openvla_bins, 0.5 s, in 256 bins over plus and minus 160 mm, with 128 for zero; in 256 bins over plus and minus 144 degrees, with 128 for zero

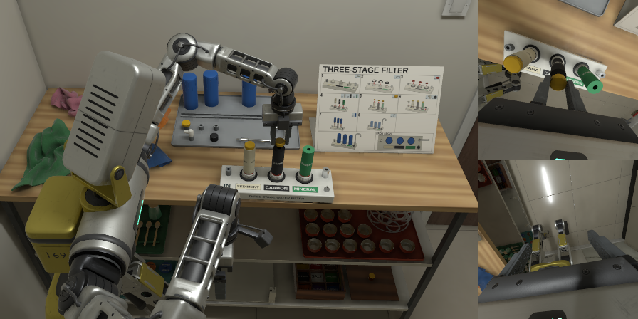R -36 229 955, -1 72 69, -1 69 -72, 110. L 122 -58 1363, 0 72 70, 100 -3 3, 30. Base. Camera 1938, 1 -72 -69

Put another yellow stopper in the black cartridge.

128 128 128 128 128 128 255 128 135 135 128 128 128 47 128 128 128
